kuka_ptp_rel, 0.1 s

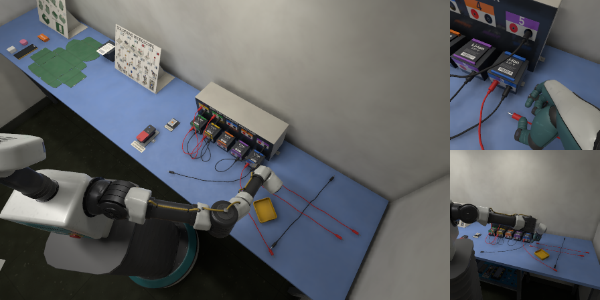R joints -20 76 68 109 -41 0, 315 -644 52, 0 44 -90, 85 -47 -23, 11, tips 18 29 107, 17 66 108, 6 43 74, -10 40 66, -21 39 60. Torso joints 442. Base. Camera -170 -564 1207, 48 8 -87, 13 -99 -3

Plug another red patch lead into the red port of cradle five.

PTP_REL {A1 -2.99, A2 0.20, A3 0.67, A4 6.65, A5 5.63, A6 -5.81}
GRIP(10.7)
